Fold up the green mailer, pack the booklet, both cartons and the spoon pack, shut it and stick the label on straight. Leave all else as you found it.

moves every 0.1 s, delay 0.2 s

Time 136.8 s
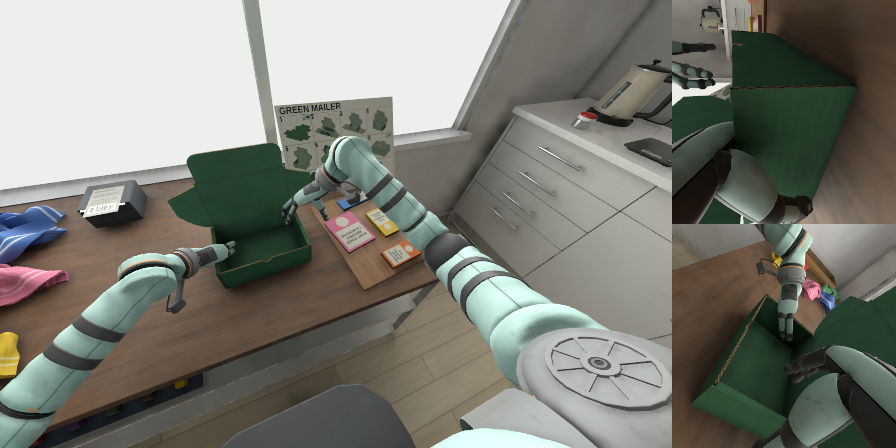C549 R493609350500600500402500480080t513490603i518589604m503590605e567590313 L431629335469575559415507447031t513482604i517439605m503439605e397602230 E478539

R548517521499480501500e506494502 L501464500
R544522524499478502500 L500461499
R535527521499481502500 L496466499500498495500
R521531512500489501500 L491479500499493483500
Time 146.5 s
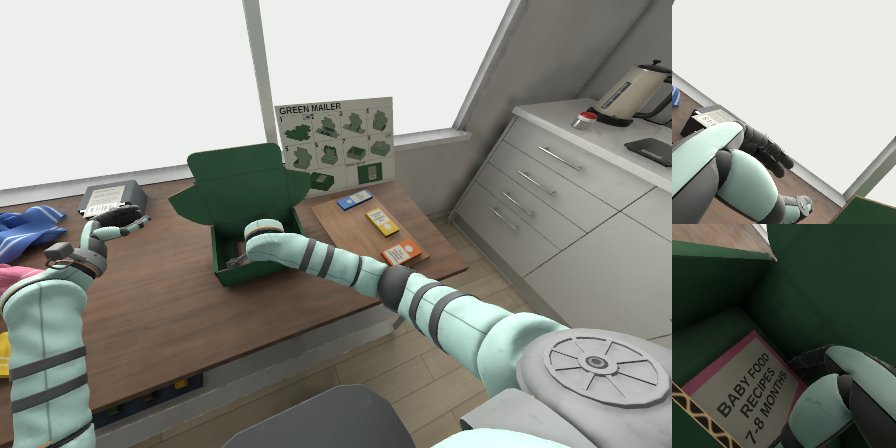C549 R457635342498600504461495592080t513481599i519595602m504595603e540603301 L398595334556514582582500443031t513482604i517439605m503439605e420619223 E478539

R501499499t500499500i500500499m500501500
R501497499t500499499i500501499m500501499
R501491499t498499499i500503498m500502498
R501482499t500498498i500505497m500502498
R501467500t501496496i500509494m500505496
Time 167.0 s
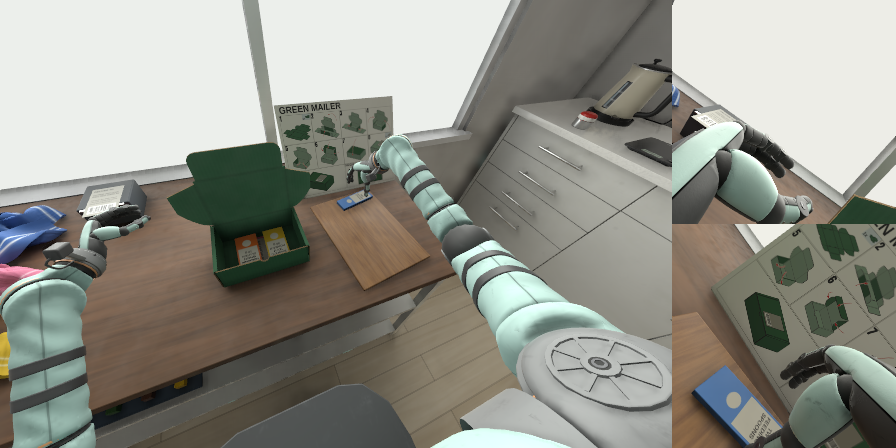C549 R526622399499600499442501581069t513498604i518580605m503580605e570586315 L398595334556514582582500443031t513482604i517439605m503439605e420619223 E478539

hold
hold
hold
hold
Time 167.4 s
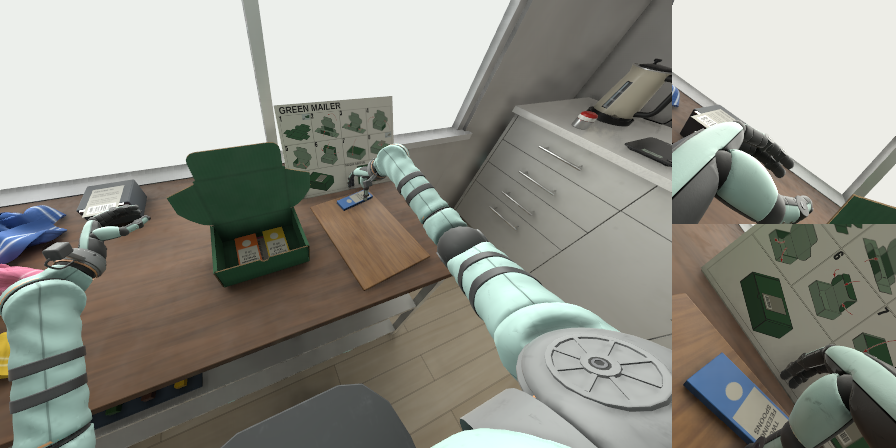C549 R526625400500600500444500583069t513498604i518580605m503580605e569587315 L398595334556514582582500443031t513482604i517439605m503439605e420619223 E478539

R498498499
hold
hold
hold
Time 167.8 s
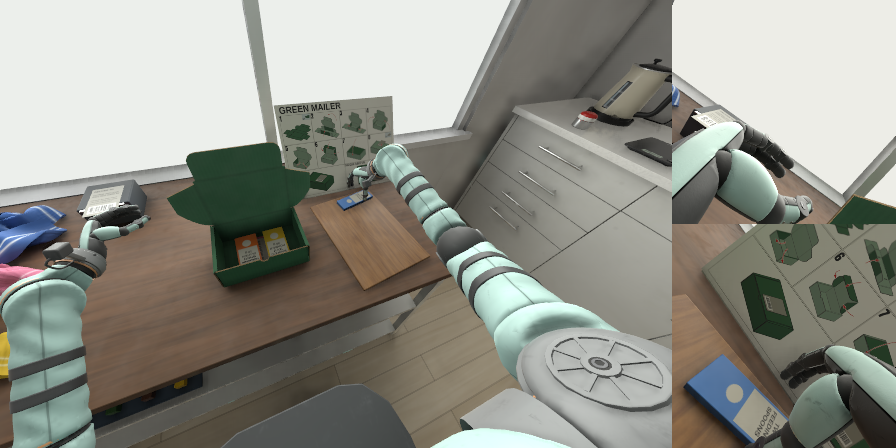C549 R526625400500600500444500583069t513498604i518580605m503580605e569587315 L398595334556514582582500443031t513482604i517439605m503439605e420619223 E478539

R499500496500499500500
R499503493
R499509495
R500514498
R500513498
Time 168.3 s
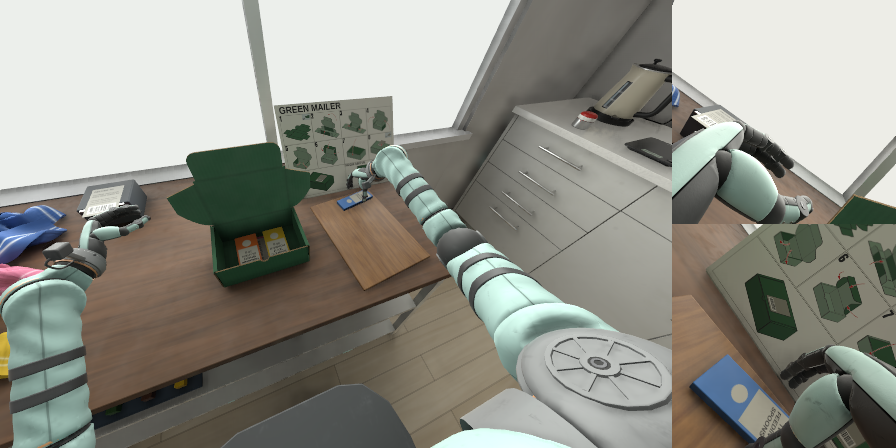C549 R525627399500600500443500582069t513498604i518580605m503580605e569588314 L398595334556514582582500443031t513482604i517439605m503439605e420619223 E478539

R500508498
hold
hold
R500498499
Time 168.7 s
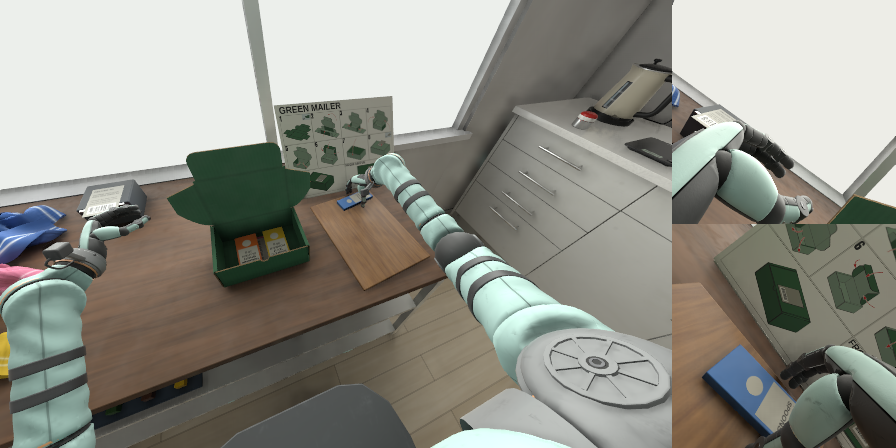C549 R526633399500600500443500582069t513498604i518580605m503580605e568590313 L398595334556514582582500443031t513482604i517439605m503439605e420619223 E478539

hold
Rt500503500i500497500m500497500
Rt500509500i500492500m500491500
Rt500512500i500488500m500488500
Rt500512500i500488500m500488500
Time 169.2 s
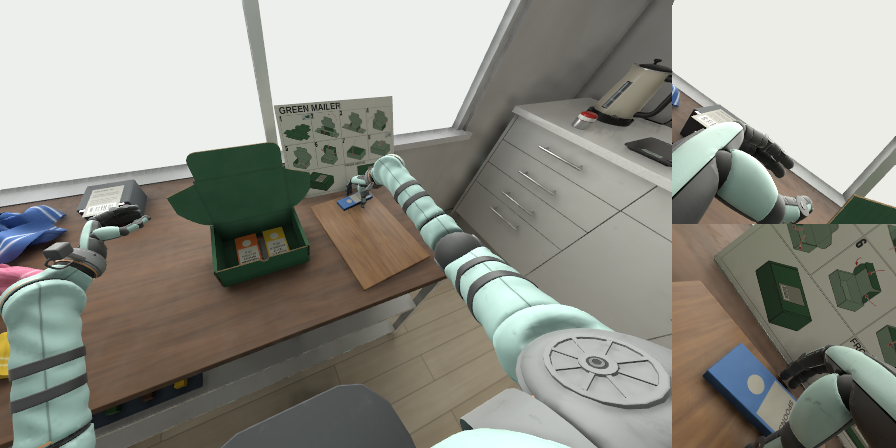C549 R525633399500600500443500582063t513501604i518577605m503577605e568590313 L398595334556514582582500443031t513482604i517439605m503439605e420619223 E478539

Rt500512500i500488500m500488500
Rt500501500i500499500m500499500
Rt500505500i500498500m500499500
Rt500512498i500495499m500498499
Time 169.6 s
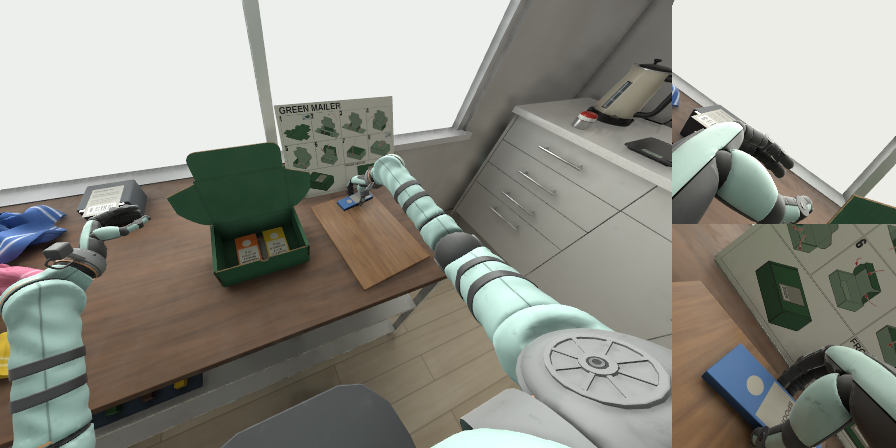C549 R525633399500600500443500582043t513510605i518566606m503566605e568590313 L398595334556514582582500443031t513482604i517439605m503439605e420619223 E478539

Rt501517498i499490499m500495499
Rt501515498
Rt501516497i499488498m500492498
hold
Rt501516497i500488498
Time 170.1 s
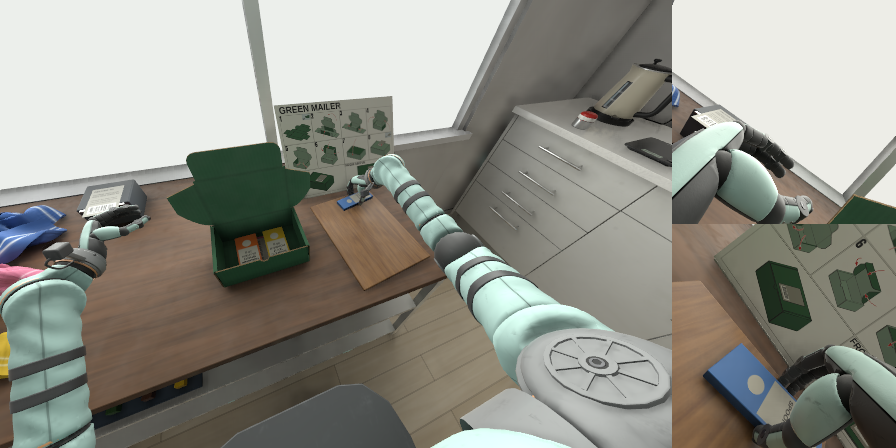C549 R525633399500600500443500582040t513513605i517566606m503566605e568590313 L398595334556514582582500443031t513482604i517439605m503439605e420619223 E478539

Rm500493499
hold
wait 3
R500489498
R500478498
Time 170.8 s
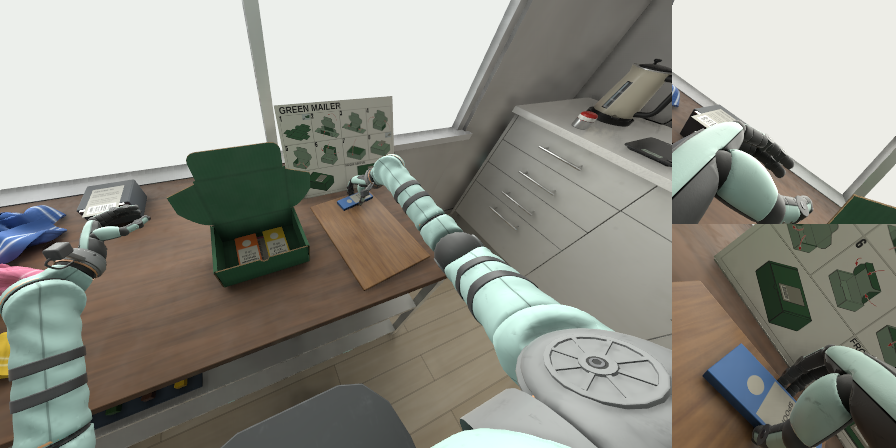C549 R525633399500600500443500582039t513513604i518565605m503565605e568590313 L398595334556514582582500443031t513482604i517439605m503439605e420619223 E478539

R499468496
R497463490
R490469473500501500500
R483478457500503500500
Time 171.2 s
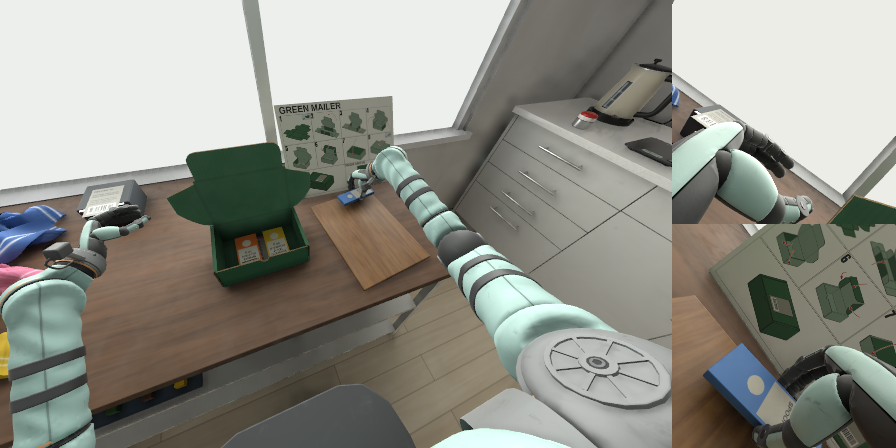C549 R525620397500600500443500582039t513513604i518565605m503565605e571587314 L398595334556514582582500443031t513482604i517439605m503439605e420619223 E478539

R479484448500504500500e511518484
R476488444499504500500
R473490445499504500500
R470491449499504500500
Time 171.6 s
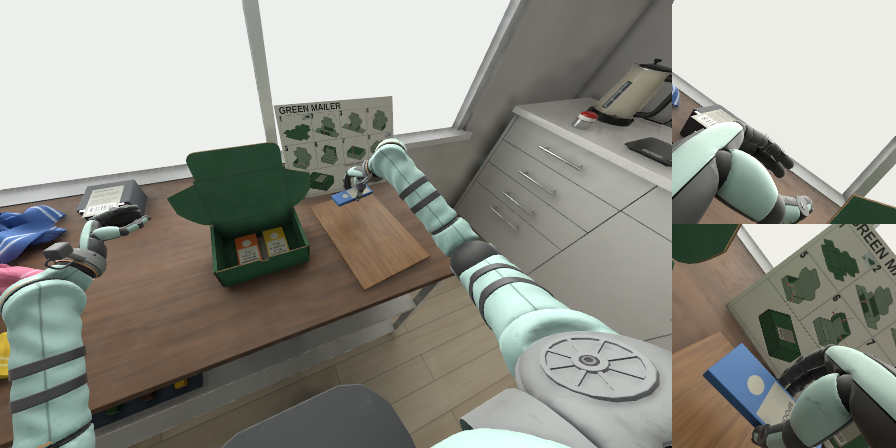C549 R516613376500600501448499585039t513513604i518565605m503565605e578595307 L398595334556514582582500443031t513482604i517439605m503439605e420619223 E478539

R465492455499504500500
R459494461499503500500
R452495468499503500500
R447496474499503501500
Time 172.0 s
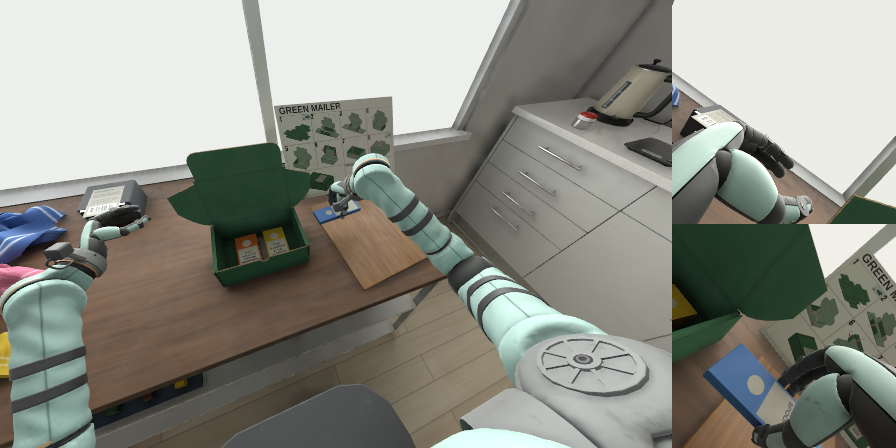C549 R501610356500600501453499588039t513513604i518565605m503565605e572599305 L398595334556514582582500443031t513482604i517439605m503439605e420619223 E478539

R444497478499503501500
R442498480499503500500
R442498481500503500500
R444500483500503500500
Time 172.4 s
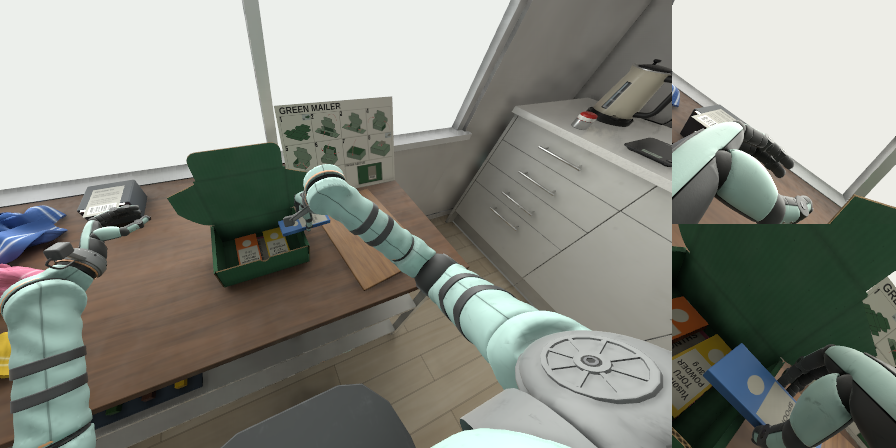C549 R480610347500600500457500590039t513513604i518565605m503565605e550599307 L398595334556514582582500443031t513482604i517439605m503439605e420619223 E478539

R458509490500502501500
R475520498501501501500
R489529502
R498533502500500501500
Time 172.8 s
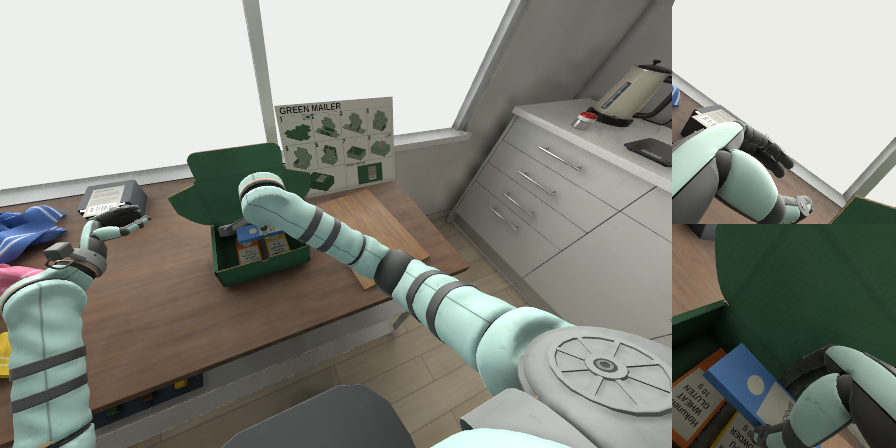C549 R459613342501600500461501592039t513513604i518565605m503565605e535597305 L398595334556514582582500443031t513482604i517439605m503439605e421619223 E478539

R501528501
R502520501
R502510500
hold
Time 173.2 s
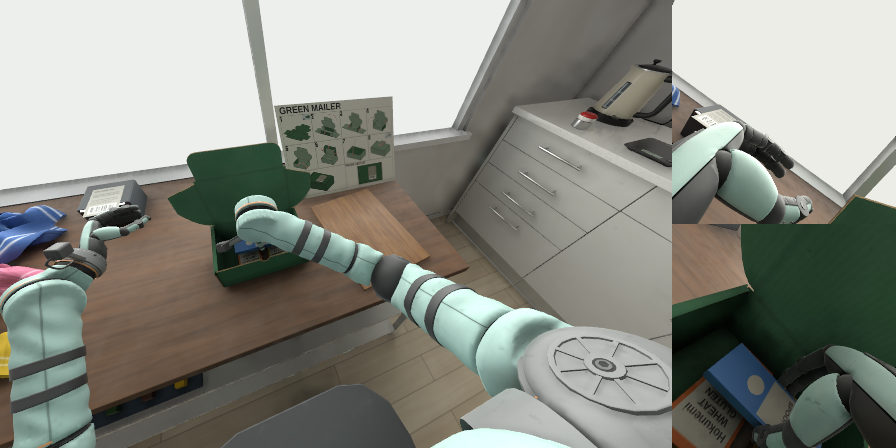C549 R456626342500600500461500592039t513513604i518565605m503565605e536600303 L398595334556514582582500443031t513482604i517439605m503439605e420619223 E478539

hold
hold
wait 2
R502499500t500517497
hold
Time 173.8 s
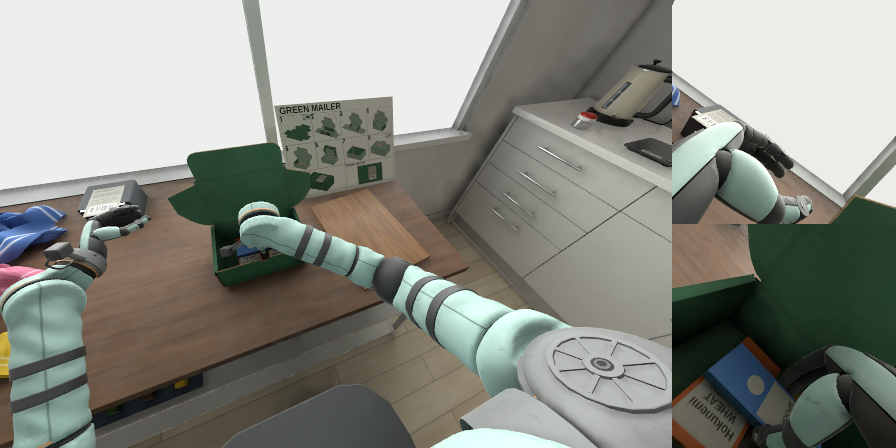C549 R457628343500600500461500592039t513513604i518565605m503565605e537600303 L398595334556514582582500443031t513482604i517439605m503439605e420619223 E478539

R502498500
hold
hold
R501499499t500513498i500492499m501495499
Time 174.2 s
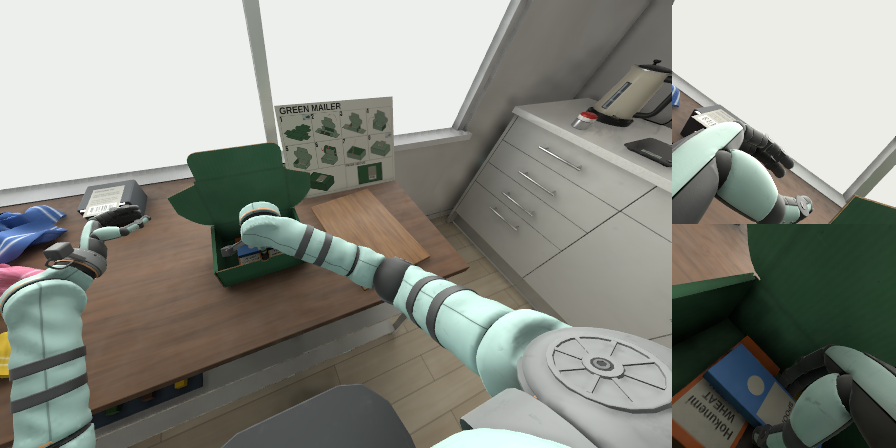C549 R457628343500600500461500592039t512513604i518565605m503565605e537600303 L398595334556514582582500443031t513482604i517439605m503439605e420619223 E478539

R501500499t500504500i500497500m500498500
R501499499t500499500i500501500m500501500
R501496499t500499500i500501500
R501490499t500499500i500502500m500502500
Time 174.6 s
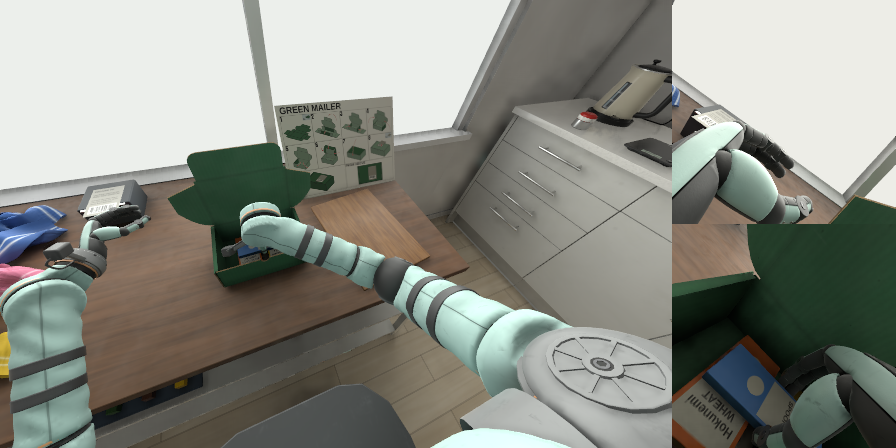C549 R457628343500600500461500592041t512511605i518566606m503566606e537600303 L398595334556514582582500443031t513482604i517439605m503439605e420619223 E478539

R501483499t500498500i500502500m500502500
R501474499t500496500i500504500m500504500e496492505
R501465498501501501500t500497500e495491506
R504455499507502503500e498493506
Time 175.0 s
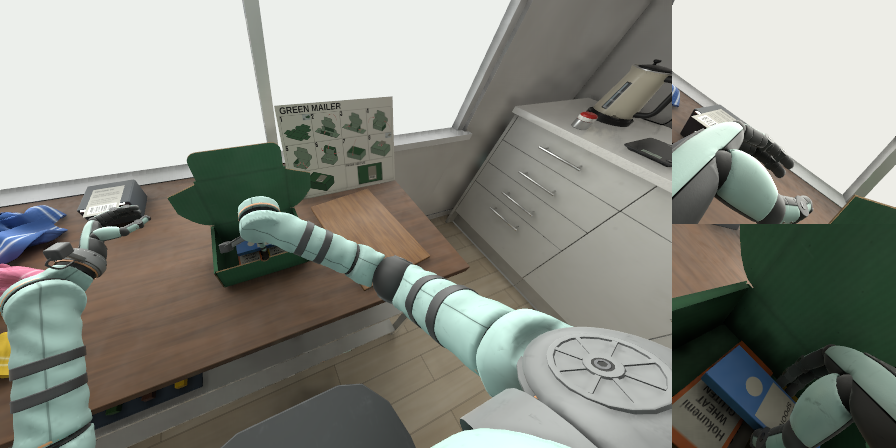C549 R457619343500600500461500592048t512508605i518569606m503569606e536599304 L398595334556514582582500443031t513482604i517439605m503439605e420620223 E478539

R506447500514503506500e501494506
R508444501517503507500t500501500
R508443501517503508500
R507444501516504508500
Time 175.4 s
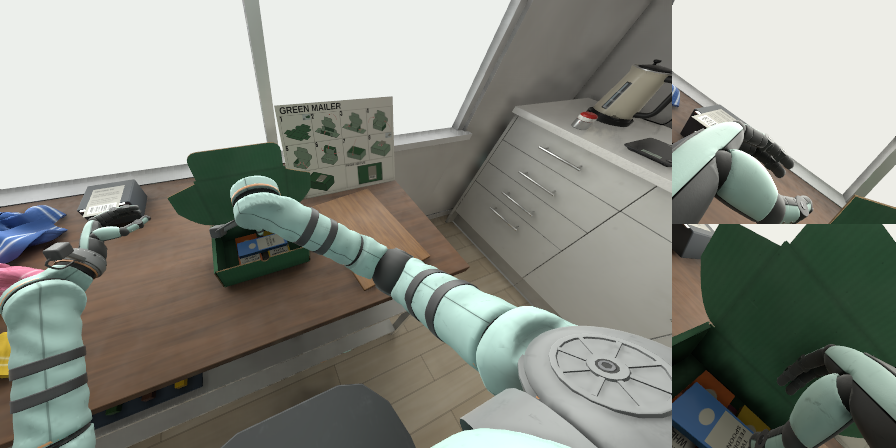C549 R459597344491597520466478591050t512508605i518570606m503571605e536596307 L398595334556514582582500443031t513482604i517439605m503439605e420619223 E478539

R506445502515504507500e497486510
R502450508513503506500e496479513
R498455515510502504500e494476514
R493462522505501502500e493472515
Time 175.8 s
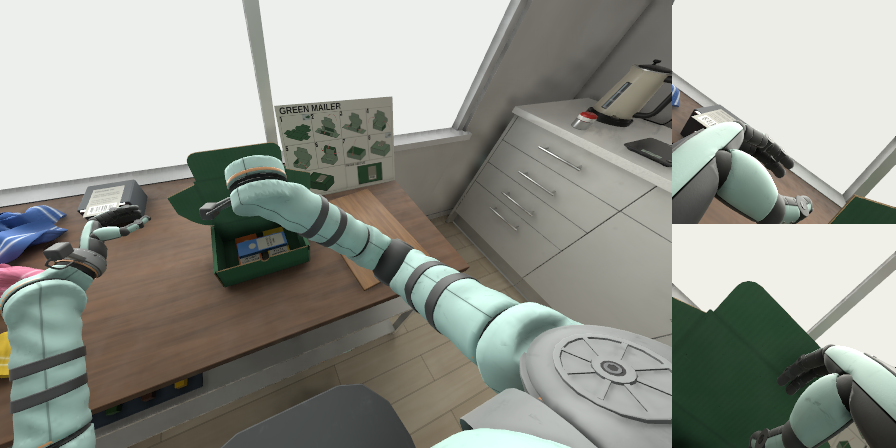C549 R460576347483591539473458586049t512508605i518570606m503571605e535590311 L398595334556514582582500443031t513482604i517439605m503439605e420619223 E478539

R490470527e493469515
R489482529
R490493527
R495497516
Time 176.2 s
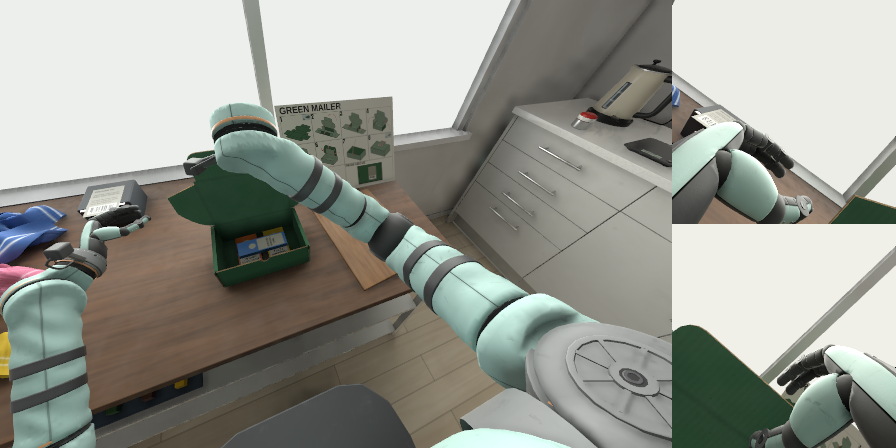C549 R455564360482589543474454585049t512508605i518571606m503571605e531578316 L398595334556514582582500443031t513482604i517439605m503439605e420619223 E478539

hold
hold
hold
hold
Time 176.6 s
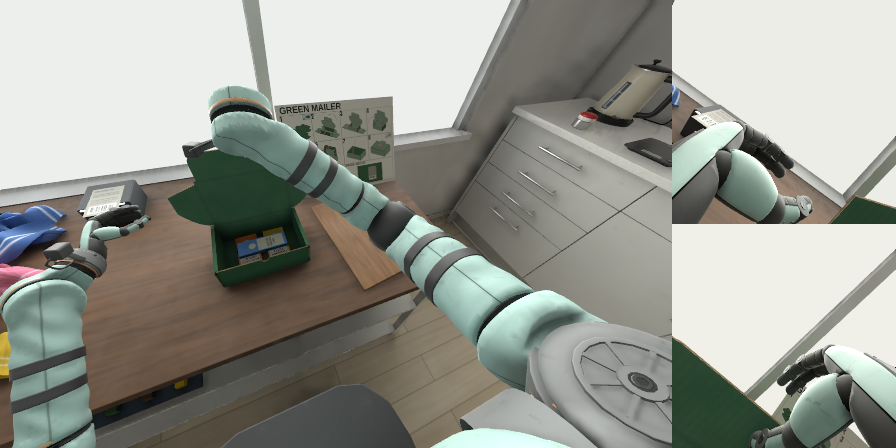C549 R454563362482588543474454585049t512508605i518571606m503571605e531575317 L398595334556514582582500443031t513482604i517439605m503439605e420619223 E478539

hold
R500499499
hold
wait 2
R502504498t500504500i500495500m500495500
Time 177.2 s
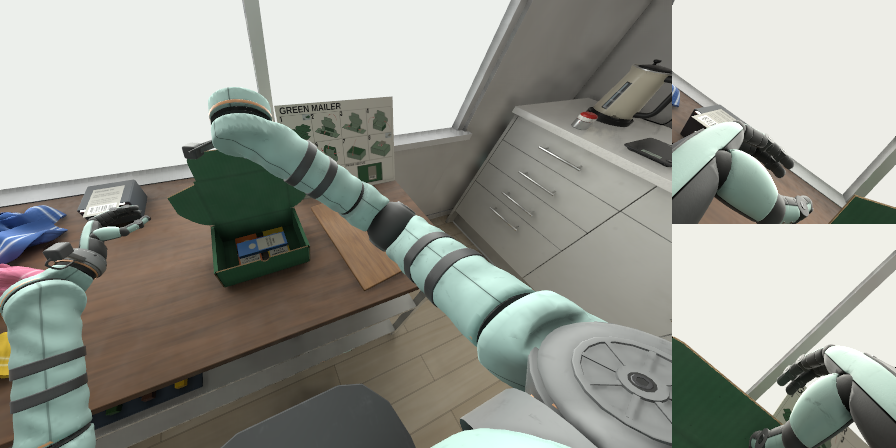C549 R454563362482588543474454585049t512508605i518571606m503571605e531575317 L398595334556514582582500443031t513482604i517439605m503439605e420619223 E478539

R502509497
R502510497t500504500m500495500
R501509498t500504500i500495500m500494500
R501506499t500504500i500495500m500494500
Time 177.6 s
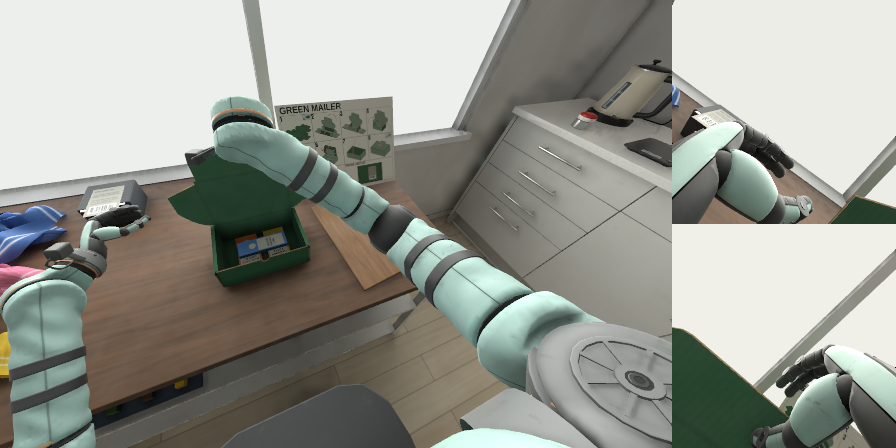C549 R454567362482588543474453585042t512512605i518566606m503566606e532578317 L398595334556514582582500443031t513482604i517439605m503439605e420619223 E478539

R501503499t500504500i500494500m500494500
Rt500504500i500494500m500494500
Rt500505500i500494500m500494500
Rt500505500i500494500m500494500
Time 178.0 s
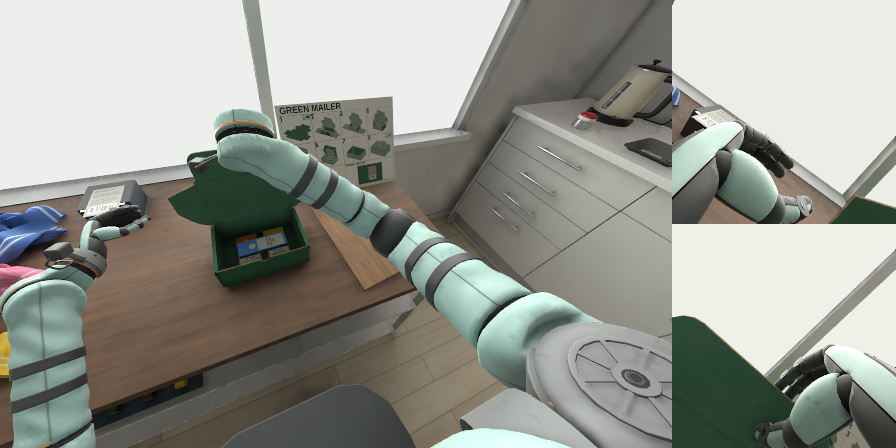C549 R454569361482588543474453585031t513516605i518560606m503559606e533579316 L398595334556514582582500443031t513482604i517439605m503439605e420619223 E478539

Rt500505500i500494500m500494500
Rt500505500i500494500m500494500
R501499499501500501500t500505500i500494500m500494500
R502499497503500502500t500505500i500494500m500494500
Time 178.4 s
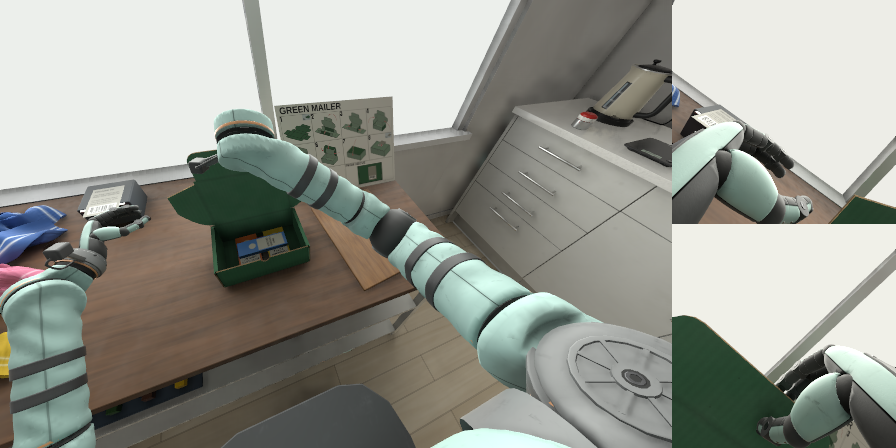C549 R454569361482588543474453585016t513522605i518552606m503551606e533579316 L398595334556514582582500443031t513482604i517439605m503439605e420619223 E478539

R503499495506500502500t500506500i500493500m500494500
R503500496509500503500t500506500i500493500m500494500
R502501497511500505500t500506499i500494499m500495499
R502503498513500506500t500502499i500496499m500499499e515505501
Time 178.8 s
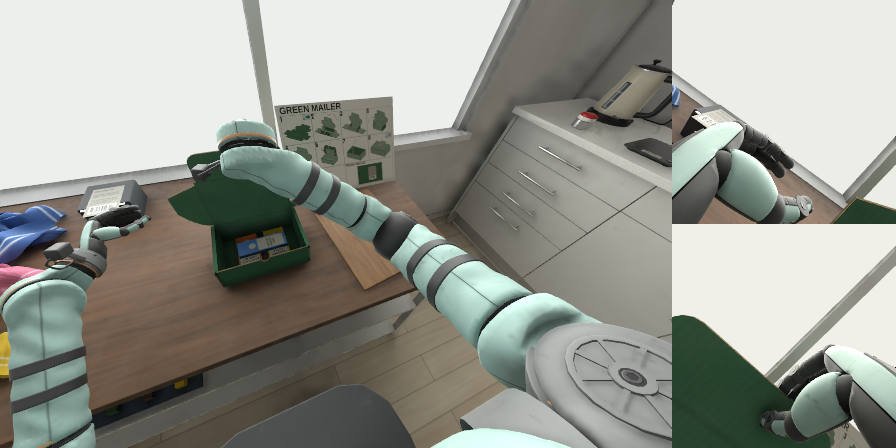C549 R455569361479584551476445580005t513527605i518546606m503545606e536581316 L398595334556514582582500443031t513482604i517439605m503439605e420619223 E478539

R502505498515500506500t501512496i499490496m500497498
R502508498516500507500t503522491i498484492m501494496
R502511497516500507500t503527488i497479489m501491495
R503515496517500507500
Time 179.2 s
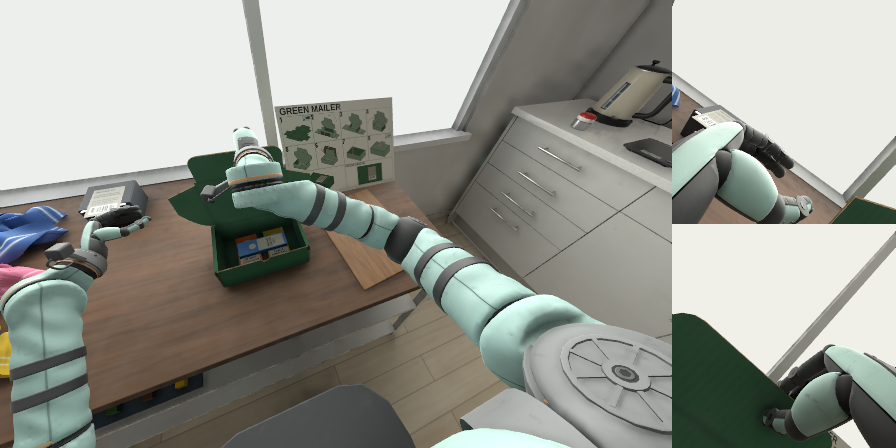C549 R455571360471566569484425564001t513530604i518544605m504543605e541585316 L398596335556514582582500443031t513482604i517439605m503439605e420620224 E478539

R503517496519500507500t503523489i498483492e514511496
R503519496519500508500t503521490m500489494e511510496
R503522496519500508500t503520491
R503522496517500507500
